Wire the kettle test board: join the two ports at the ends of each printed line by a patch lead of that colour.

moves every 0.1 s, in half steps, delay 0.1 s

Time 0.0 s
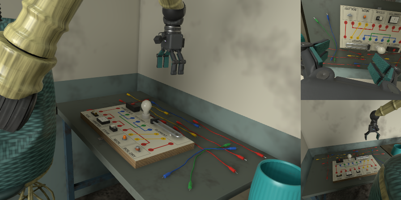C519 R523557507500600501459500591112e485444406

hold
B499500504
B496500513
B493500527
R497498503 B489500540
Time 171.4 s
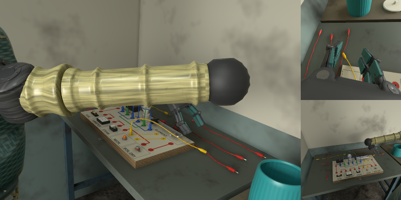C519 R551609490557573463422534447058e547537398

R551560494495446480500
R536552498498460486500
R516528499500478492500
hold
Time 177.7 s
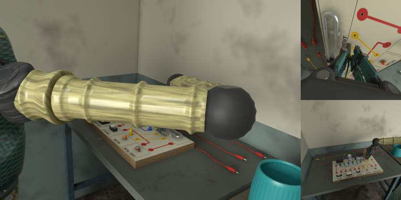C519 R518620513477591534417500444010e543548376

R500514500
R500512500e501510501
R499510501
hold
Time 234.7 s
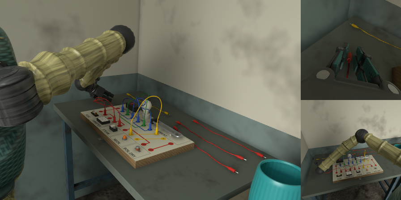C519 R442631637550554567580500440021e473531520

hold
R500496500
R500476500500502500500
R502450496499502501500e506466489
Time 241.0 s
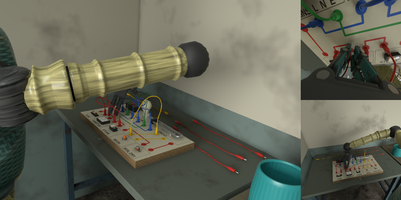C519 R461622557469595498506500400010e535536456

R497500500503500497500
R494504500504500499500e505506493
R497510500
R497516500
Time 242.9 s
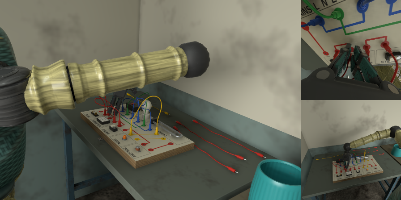C519 R461621557468595500506502400010e535536455

R503510500500500508500
R500514500
R499514501
R499516501
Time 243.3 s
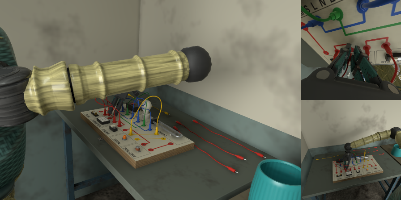C519 R461622557463593500506502400010e537539454

hold
hold
hold
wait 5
R497506500e498502504
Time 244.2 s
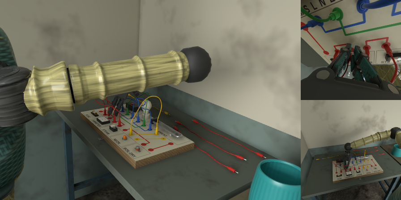C519 R461622557462593500506502400010e537540454

R499498501
R503498500
R508502500
R506508500
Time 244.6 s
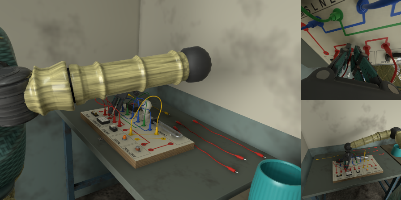C519 R462622557463593500506502400010e537539454

R501514501
R500512500
hold
hold
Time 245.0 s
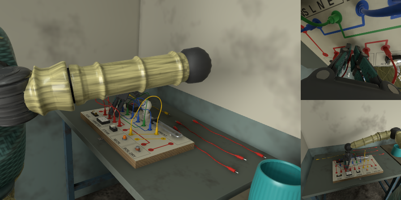C519 R462624557463593500506502400010e537540454

hold
hold
hold
hold
R497502500499500493500
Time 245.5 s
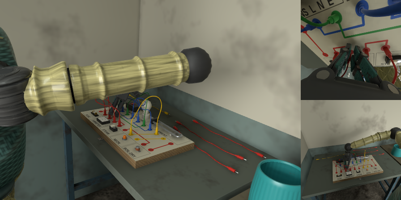C519 R462624557463593500506502400010e537540453

R496502501501500489500
R497506500501500489500
R497512500
R500518500500500497500
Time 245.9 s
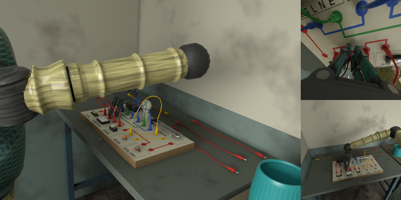C519 R462624557468595500506502400010e536537455

R499522501e498510507
R497526500500500494500e498510507
R497530500e498508507
R497530500500502494500e498508507
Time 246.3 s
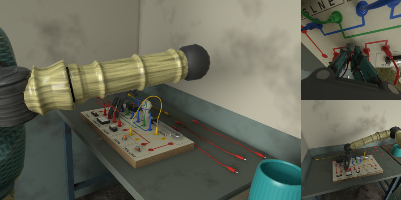C519 R462624557468595500507503400011e536538455

Re497502508
R497514500
R497508500499500499500
R497504500
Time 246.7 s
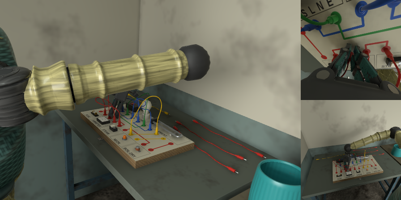C519 R462625557469595500506502400010e536538455

R497502500500500500513
R497500500
hold
hold
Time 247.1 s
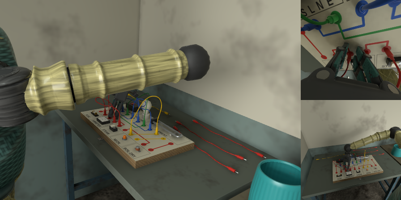C519 R462626557469595500506502400024e536538455

hold
hold
R510476499500500492500
R520448501501500483500e495458497
R528420504501500475500e489436497
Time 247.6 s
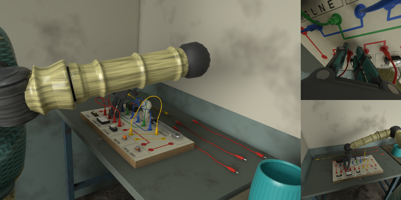C519 R463622557473596500506502400024e536536455

R535408503502500469500e483420496
R539398505502502466500e478412496
R538396504502502466500e475414496
R532410503500500470500e476426497
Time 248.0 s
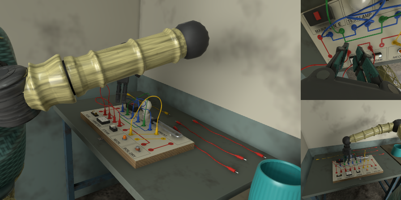C519 R471602557494600502506503400024e533521454

R527428503500500476500e479442497
R517458501501500486500
R506486500
hold
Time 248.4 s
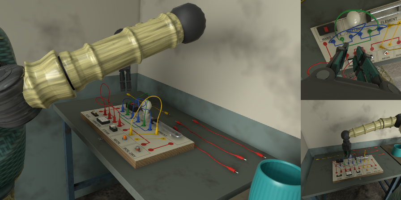C519 R476590558508600503506503400024e529509453

hold
hold
hold
R503488500500500494500
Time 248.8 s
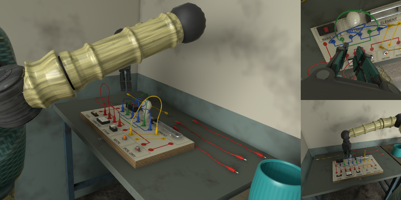C519 R476590558508600503506502400024e528509453

R508476500500500492500
R508470500500500492500
R508474500500500492500
R507486502
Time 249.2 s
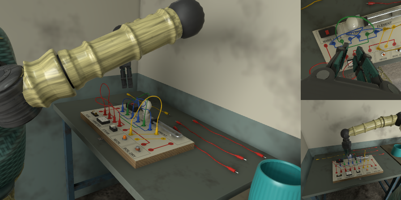C519 R477585558513599503506502400024e527505453

hold
R500500500
hold
B500500501
B500500511
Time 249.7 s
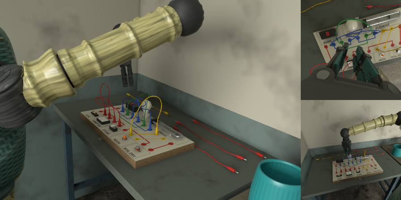C519 R478584558515599503506502400024e526504453

B500500527
R496500504 B500500539
B500500540
B500500529
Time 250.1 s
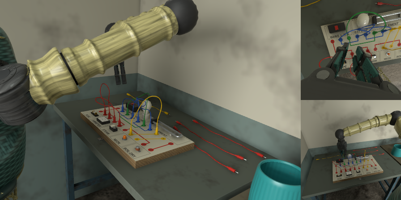C519 R466584567515599504515502401024e524504464

hold
R504500496
R503500497
hold
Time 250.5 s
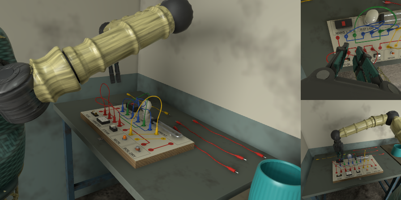C519 R461584571515599505518502402024e521503472

hold
hold
hold
R510492496502516496500
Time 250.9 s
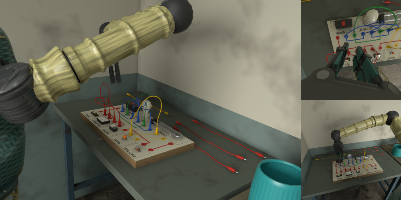C519 R461584571515599505518502402024e521503472

R522484494500534492500
R532474490499548487500e485470498
R537474488499558484500e483472502
R542474487497566481500e478468506
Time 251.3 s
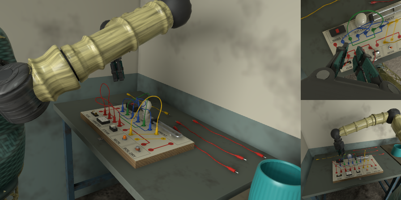C519 R467580569522598500491502400024e520499471

R543478485494568481503e474468510
R545482487491568484500e475474514
R543488485489570485504e478482517
R543494485488570484500e480490520
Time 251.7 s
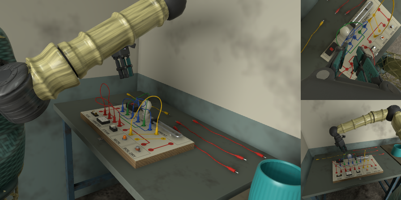C519 R476576566529594482444501417028e515493473

R543500485487568485500e485498519
R543500485485568489500e489504518
R542502484484568491505e485496516
R542502484482568492500e475480517
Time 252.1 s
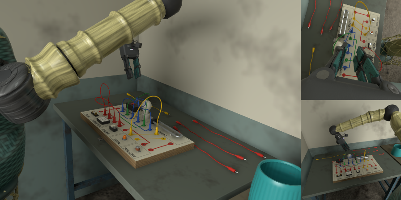C519 R485576562521589459411501455031e512493476

R540502485482570495500e474478516
R540500485482570498500e492498509
R543502485482568500504e513520502
R545504487483568502500e524528494
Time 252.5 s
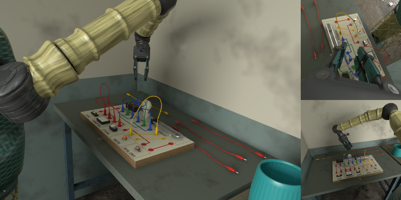C519 R494576559497582442400501506036e509490479

R542504487483568505500e529530487
R539502487484568506500e534530478
R539502487484568509504e538530471
R540504488485568511500e543530458
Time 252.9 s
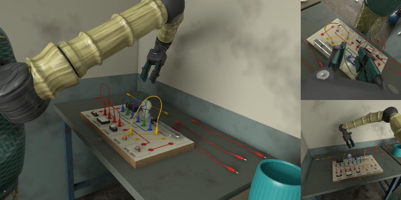C519 R503577556464573442416501554040e515496476

R542504490488568514500
R540502488491568514500
R540500488492568515505
R539500489493570517500e550522415
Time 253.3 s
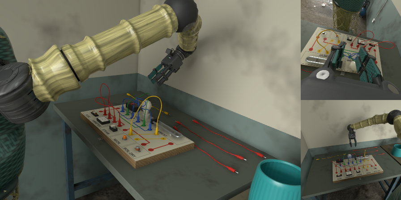C519 R513578554432564463453500588044e524502466

R542502490495570518500e551524404
R543504491498570518500e547522394
R543508491502570517503e543522386
R541520492503568516500e541530380
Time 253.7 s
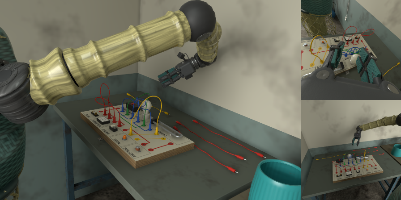C519 R522579552415553502503501600048e534506447

R542540490505568517500e538540380
R541568492508566515500e534554389
R539594492509562513500
R532606493509552510500
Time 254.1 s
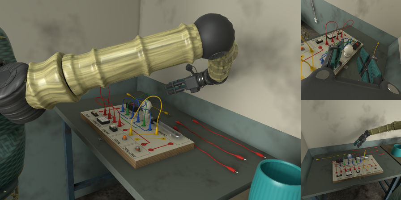C519 R531589550421541545550500587049e542515423

R526610493507544507500
R521606497507538505500
R519600497508534503500
R516582497507526502500
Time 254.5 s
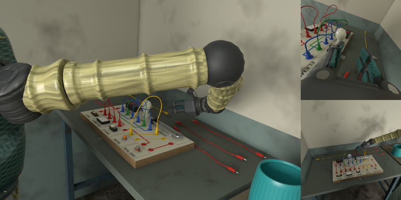C519 R538612549437533570574501567049e546530410

R512564495504520502500
R504534499501512499500
hold
hold
